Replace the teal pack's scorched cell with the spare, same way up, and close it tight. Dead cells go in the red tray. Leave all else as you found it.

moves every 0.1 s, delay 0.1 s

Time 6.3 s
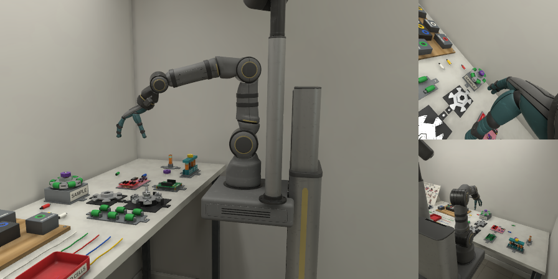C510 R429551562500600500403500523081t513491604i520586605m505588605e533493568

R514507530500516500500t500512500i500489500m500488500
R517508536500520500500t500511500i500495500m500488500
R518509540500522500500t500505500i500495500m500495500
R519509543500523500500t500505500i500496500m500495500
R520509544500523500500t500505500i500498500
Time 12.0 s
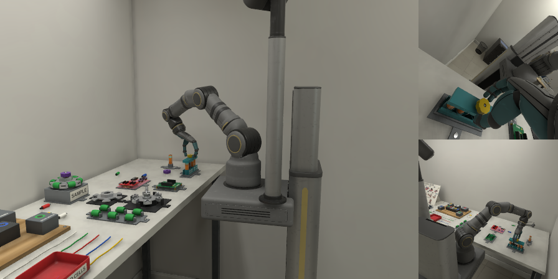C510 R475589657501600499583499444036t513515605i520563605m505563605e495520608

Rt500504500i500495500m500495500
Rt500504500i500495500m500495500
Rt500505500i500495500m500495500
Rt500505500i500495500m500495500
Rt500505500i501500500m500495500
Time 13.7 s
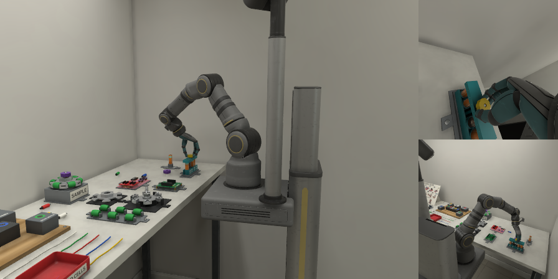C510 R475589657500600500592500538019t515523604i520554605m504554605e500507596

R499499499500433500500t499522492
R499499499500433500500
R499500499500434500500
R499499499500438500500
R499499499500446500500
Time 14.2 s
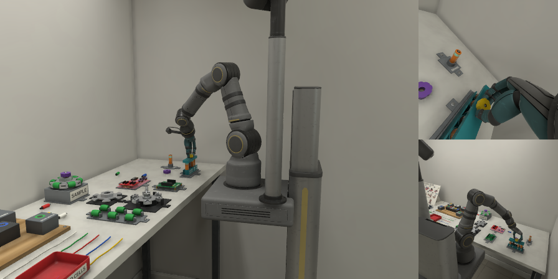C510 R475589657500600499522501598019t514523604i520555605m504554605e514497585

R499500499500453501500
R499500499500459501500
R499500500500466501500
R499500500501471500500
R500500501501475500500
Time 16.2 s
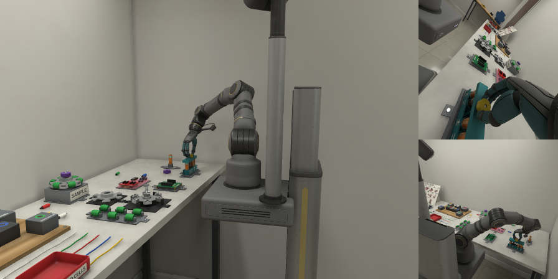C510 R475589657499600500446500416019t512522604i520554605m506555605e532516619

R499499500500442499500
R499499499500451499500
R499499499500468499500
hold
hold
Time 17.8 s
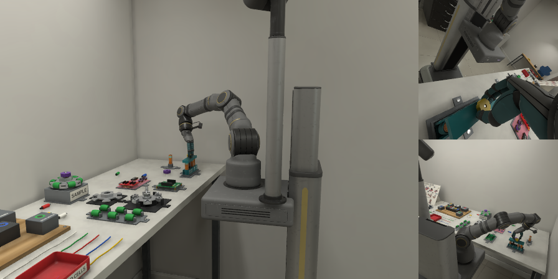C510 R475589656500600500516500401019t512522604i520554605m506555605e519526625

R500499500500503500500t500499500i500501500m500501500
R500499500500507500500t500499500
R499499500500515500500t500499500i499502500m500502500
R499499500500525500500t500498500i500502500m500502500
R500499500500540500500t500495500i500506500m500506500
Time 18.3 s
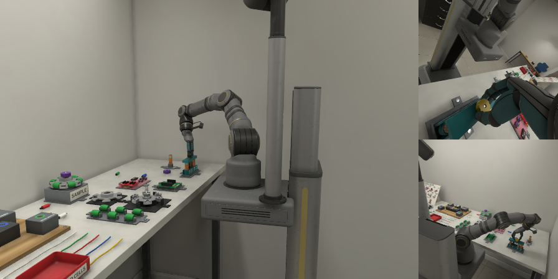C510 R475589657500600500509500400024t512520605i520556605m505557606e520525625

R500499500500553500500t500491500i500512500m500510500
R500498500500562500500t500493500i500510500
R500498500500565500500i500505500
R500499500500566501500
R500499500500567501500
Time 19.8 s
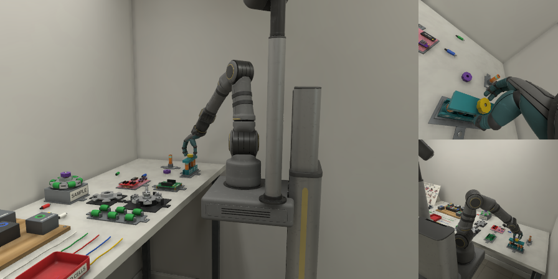C510 R476589656501600499431501573043t512511605i520567605m505567606e527495585

R498499500500526501500
R499499500500527501500
R499499500500532500500e487500494
R500499502501537500500
R499498502501541499500
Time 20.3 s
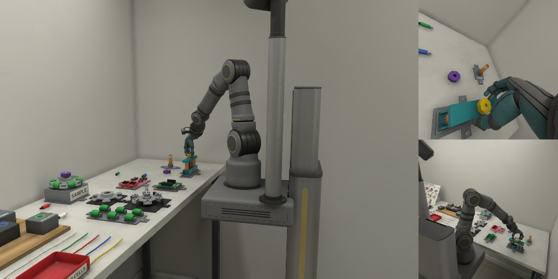C510 R475588656500600498465501594043t512511605i520567605m505567606e523495581

R499498503502549499500
R499499502501557500500
R499499501501563500500
R499500500501566500500
R499500499500566499500
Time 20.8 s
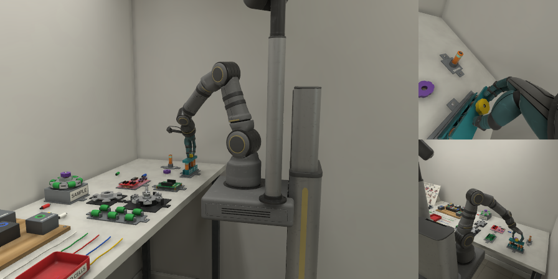C510 R475588657500600499535501594043t512511605i520567605m505567606e513497583

R499501499500566499500
R500501499500566499500
R500501499500567499500
R500501499500567500500
R500501500500565500500
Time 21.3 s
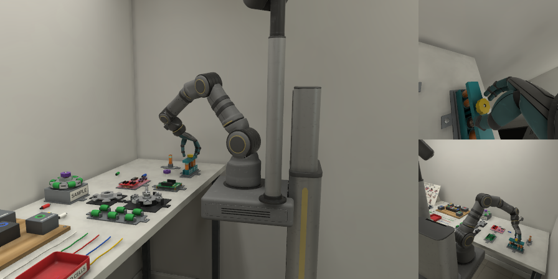C510 R475588657500600500597500525043t512511605i520567605m505567606e497508593

R500500500499558500500
R500500500499549500500
R500500500499533500500
hold
hold
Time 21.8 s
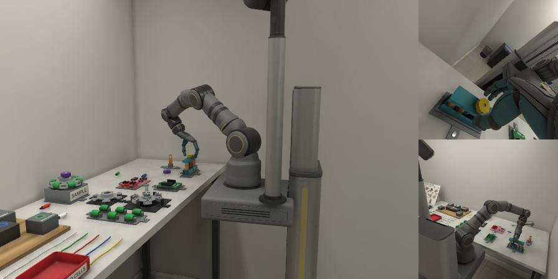C510 R475589656500600500586500448043t512511605i520567605m505567606e491519604

hold
hold
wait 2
Rt500507500i500495500m500494500
R500499500500499500500
R500499500500498500500i500495500m500494500
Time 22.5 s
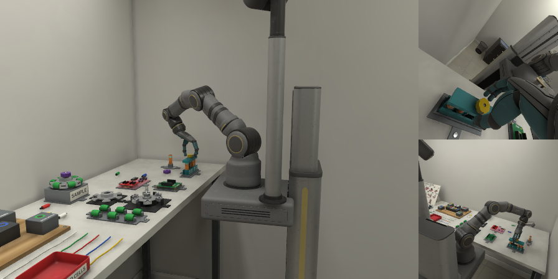C510 R475589656500600500583500444037t512515605i520565606m505564606e491520605

Rt500505500i500494500m500494500
R499500500500498500500t500504500i500494500m500494500
R500500500500498500500t500504500i500494500m500494500
R500500500500497500500t500505500i500494500m500494500
R500500500500496500500t500501500i500499500m500499500
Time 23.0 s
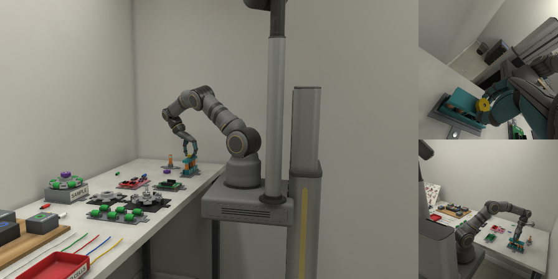C510 R475588656500600500584500446023t513521605i520557606m505556606e491520605

R499500500500488500500t501508498i499497499m500496498
R499500500500477500500t501516495i499493497m500493496e503490491
R500500500500461500500t501520494i498490497m499491496
R500499500501447500500t501518494
R500499500501438500500t500519494m500490496
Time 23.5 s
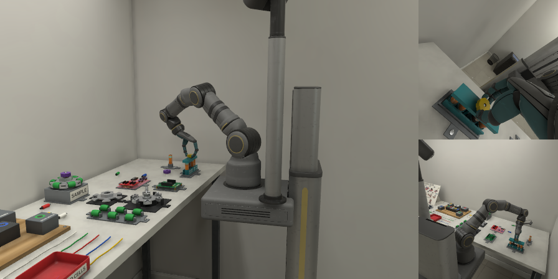C510 R475589657500600500597500474020t514523604i520556605m505555605e492517602

R499499500500434500500i499490497
R499499500500433500500t500518494
R499499500500433500500
R500499499500433500500
R499499499500434500500
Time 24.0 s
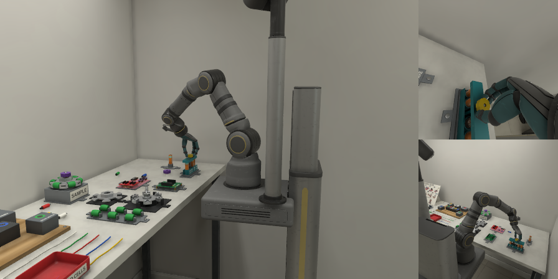C510 R475588657500600500578500563020t513523604i520555605m506555605e501504589

R499500499500434500500
R499500499500435500500
R499499499500442500500
R499500499500450500500
R499500499500456501500
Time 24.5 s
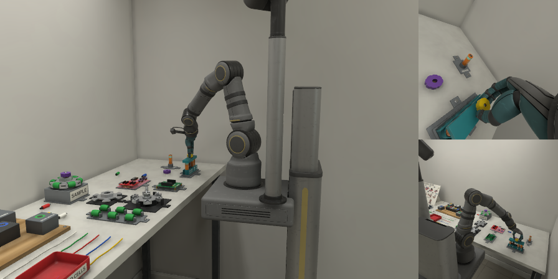C510 R475588657501600499498501600020t513523604i520555605m506555605e517496581

R499500499500462501500
R499500500501468501500
R499500501501472500500
R499500501500475500500e512501510
R499500501500475500500
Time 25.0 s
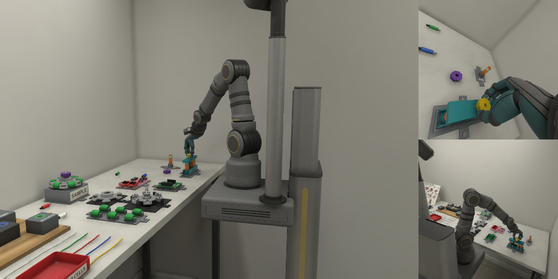C510 R475588656500600500450500587020t512523604i520555605m506556605e523495581

R499500500500471500500
R498499500500462500500
R498499500500455501500e518507527
R498499500500447501500
R498499500500441501500
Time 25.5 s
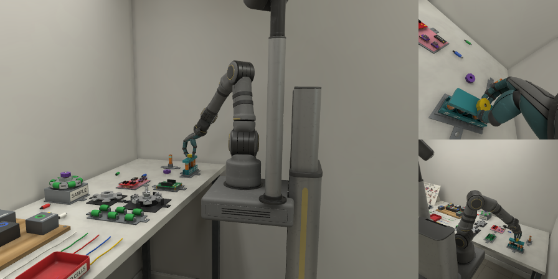C510 R475589656501600500415501553020t512523604i520555605m506555605e529496588

R498499500500436501500
R500500500500434501500
R500500500500433500500
R501500500500434500500
R500500500500434500500
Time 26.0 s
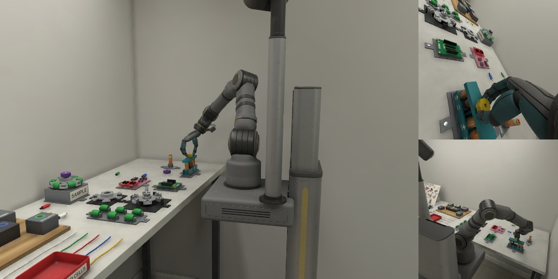C510 R475588656500600500407500464020t512523604i520555605m506555605e534505607

R500500500500434499500
R500500500500433499500
R500500500500434499500
R500499500500439499500
R499499499500448499500
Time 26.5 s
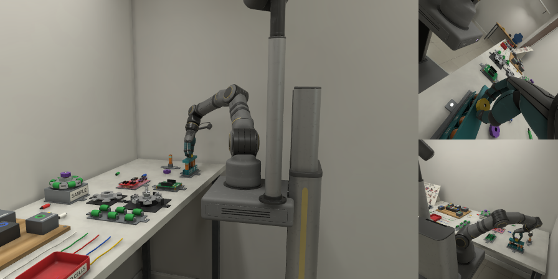C510 R475588657499600500475500403020t512523604i520555605m506555605e526520622

R499499499500463499500
hold
hold
hold
hold
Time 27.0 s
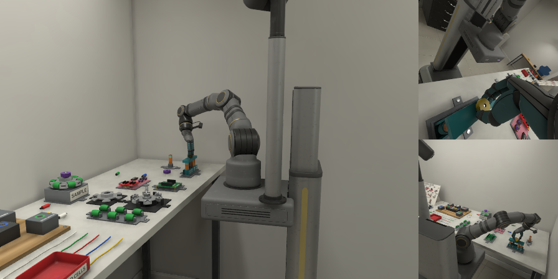C510 R475588657500600500516500401020t513523604i520555605m506555605e518525625

Rt502517495i499493498m499491497
R499499500500501500500t501508498i499497499m499496499
R499499500500503500500t500499500i500501500m501500500
R499499500500506500500m501501500
R500499500500515500500t500499500i500501500m500502500
R500499500500525500500t500498500i500502500m500502500
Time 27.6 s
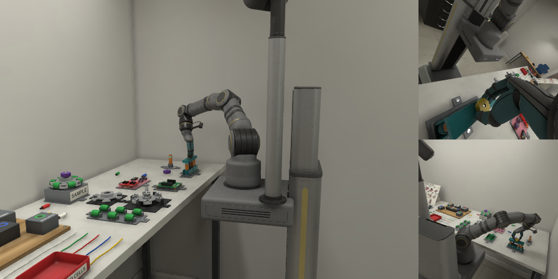C510 R475588657500600500511500401024t513520604i521556605m506557606e519525625

R500499499500540500500t500497500i500504500m500504500e525486495
R500499500500553500500t500492500i500511500m500509500
R500499500500562500500t500492500
R500498500500565500500i499506500
R500498500500567500500m499502500
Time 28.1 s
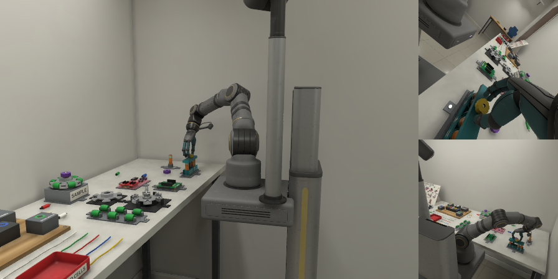C510 R475588657500600500449500414041t512513605i521567605m506566606e528519621

R500499500500567500500t500499500
R500500500500567501500
R500500500500566501500
R501500500500566500500
R501500500500566500500
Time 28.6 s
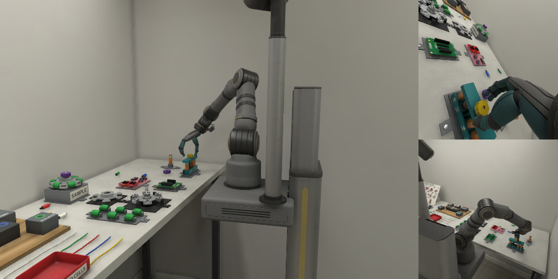C510 R475588656500600500400500493043t512511604i520568605m505567606e535503604

R501501501500562500500
R501501501501557499500
R500500501501549500500
R499499500501540500500
R499498500501532501500
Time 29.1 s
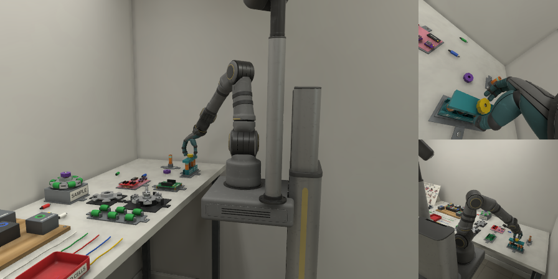C510 R476588656501600499432501573043t512511604i520568605m505567606e527495585

R498498500500528501500
R498499500500526501500
R498499500500527501500e488500492
R499500501500531500500
R499499501501537500500
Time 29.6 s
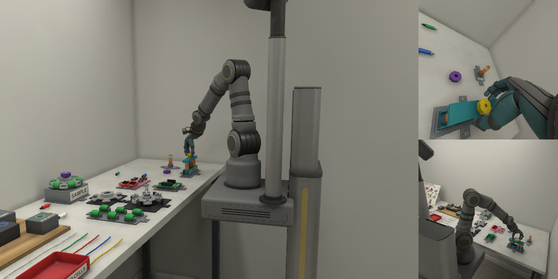C510 R475588656500600499460501592043t512511604i520568605m505567606e524495581

R500498503502542499500
R499498503502549499500
R499498502501557500500
R499499501501563500500
R499500500501566500500
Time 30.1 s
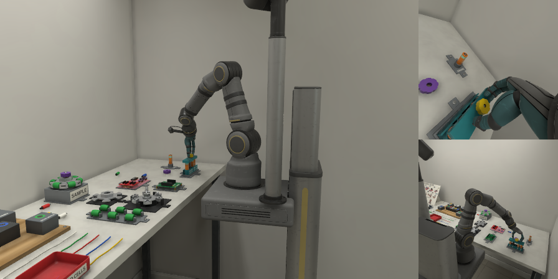C510 R475588657500600499526501597043t512511604i520568605m505567606e516496582

R499501500500567499500
R500501499500567499500
R500501499500566499500e465530529
R500501499500566500500
R500501499500566500500
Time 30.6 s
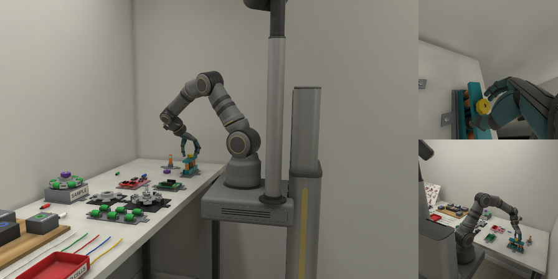C510 R475588657500600500594500534043t512511604i520568605m505567606e499505591

R500500500499565500500
R500500500499559500500
R500500500499549500500
R500500500499533500500
hold
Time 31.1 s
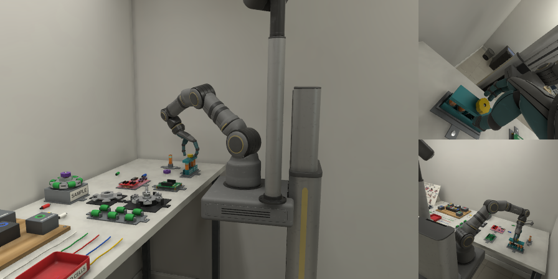C510 R475588656500600500588500452043t512511604i520568605m505567606e492518603

R500500500500506500500
hold
hold
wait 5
Rt500505500i500495500m500494500
R500500501500499500500
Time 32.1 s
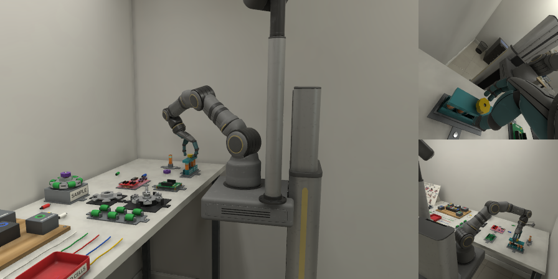C510 R475588656500600500583500444043t512511604i520567605m505566606e492520605

R500500501500498500500t500505500i500495500m500494500
Rt500505500i500495500m500494500
R500500500500498500500t500504500i500495500m500494500
R500500499500498500500t500504500i500495500m500494500
R500500500500498500500t500504500i500495500
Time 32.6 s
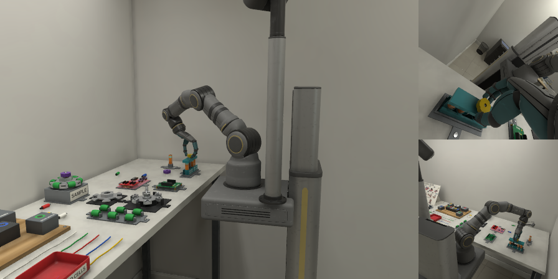C510 R475588657500600500584500446027t513519605i520559605m505557606e492520605

R500500500500496500500t500505500i500495500m500500499
R499500500500488500500t500500499i500495500
R499500500500476500500t500504499i500498499m500496498
R499499500500460500500t501510498i499496499m500492498
R500499500500447500500t501515497i499494498m500492498e510473475
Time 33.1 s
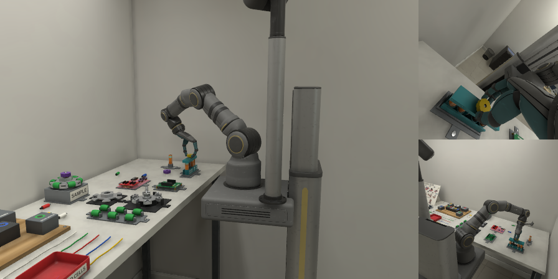C510 R475589657500600500592500461022t513520604i520555605m505555605e492518603

R500499500500438500500
R499499500500435500500t499514496i499493498m500492497
R499499499500434500500t499516495i499492497m500491496
R499499499501433500500
R499499499501433500500t500518494m499490496
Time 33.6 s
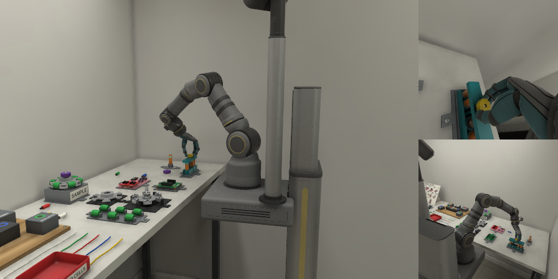C510 R475589657500600499589500547020t514522604i520554605m506554605e499506592

R499499499500433500500i499492498
R499499499500434500500
R500499499500435500500
R500499499500442500500
R500499499500450500500
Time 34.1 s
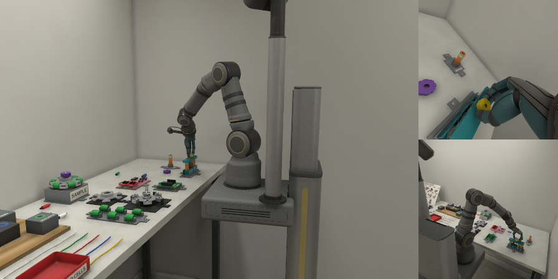C510 R475589657500600499513501599019t514523604i520555605m505555605e515497582

R499499499500456501500
R499499500500462501500
R500500501501468501500
R500500501501473500500
R500500501501474500500t499517495i499491497m500489496e513501510
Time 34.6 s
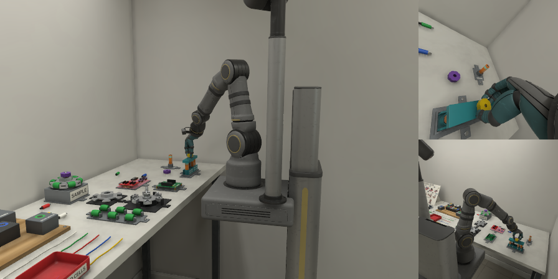C510 R475588656500600499456501590019t514523604i520555605m505555605e523495581

R500499501500474499500
R500499501500469500500
R499499501500461500500
R498499501500455501500
R498499501500447501500e520512537
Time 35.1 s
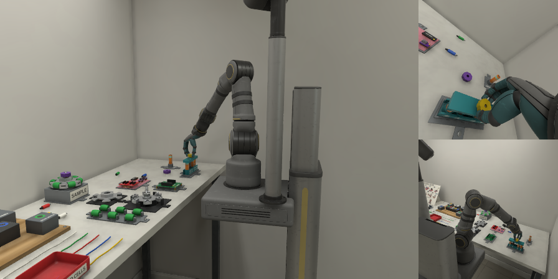C510 R476588656502600500423501563019t513522604i520554605m505554605e528495586

R498499501499440501500
R499499501499435501500
R500499500500433501500
R501499500500433501500
R501499500500434500500
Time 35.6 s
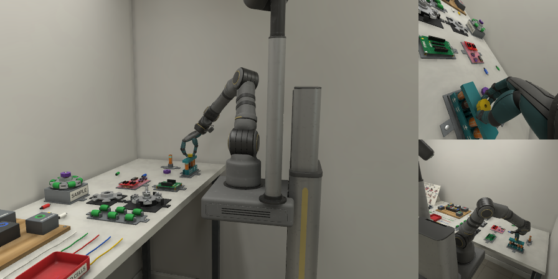C510 R475588656500600500402500481019t513522604i520554605m505554605e535503603

R501499500500434500500
R500500500500434500500
R500500500500434499500
R500499500500434499500
R499499500500440499500
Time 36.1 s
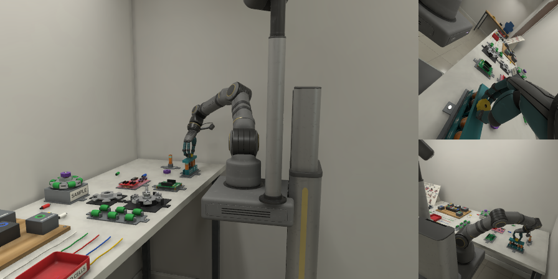C510 R475588657499600500459500409019t513522604i520554605m505554605e529517621

R499499500500449499500
R499499499500465499500
hold
hold
hold
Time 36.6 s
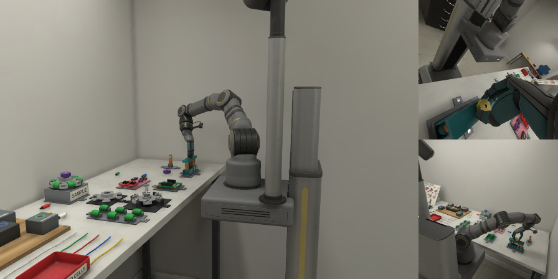C510 R475588657500600500515500401019t513522604i520554605m505554605e519525625

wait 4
R499499499
hold
hold
Rt500511497i499496499m500493497
R499499499500501500500t500502500i500499500m500499500
R499499499500503500500t500499500i500501500m500501500
R499499500500506500500t500499500i500502500m500502500
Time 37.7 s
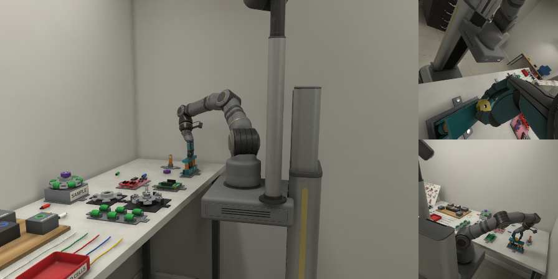C510 R475588656500600500515500401022t513520605i520554605m505555606e519525625

R500499500500514500500t500499500i500502500m500502500
R500499500500525500500t500499500i500503500m500503500
R500499500500540500500t500494500i500507500m500508500
R500498500500553500500t500492500i500511500m500510500
R500499500500562500500i500508500
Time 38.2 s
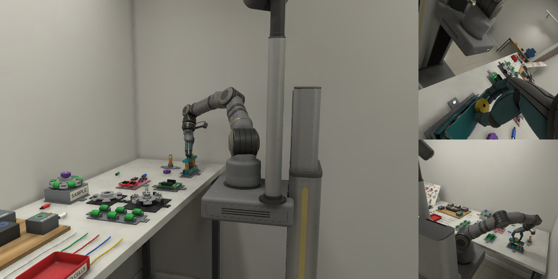C510 R475588656500600500482500402032t513516605i520560605m505561606e523523624

R500498500499565500500t500497500
R500499500499567501500
R500499500500567501500i500501500
R500500500500567500500
R500500500500566500500
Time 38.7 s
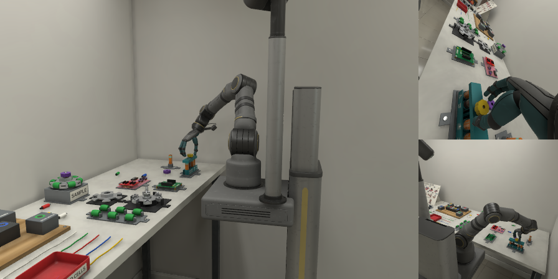C510 R475588656500600500410500456043t513511605i520567605m505567606e534509612

R501500500500566500500
R501500500501566500500
R501500501501562500500
R501501501501557499500
R501500501500549500500
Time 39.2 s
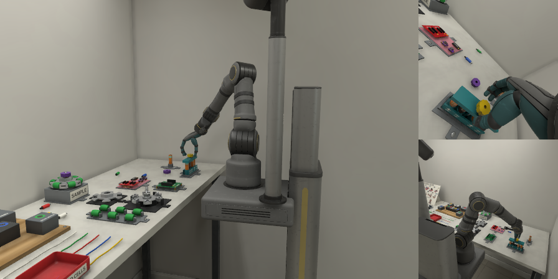C510 R475588656501600500411501546043t513511605i520567605m505567606e531497592

R499499500501540500500
R498498500501532501500
R498498500501528501500
R498499501500526501500
R499499500500527501500
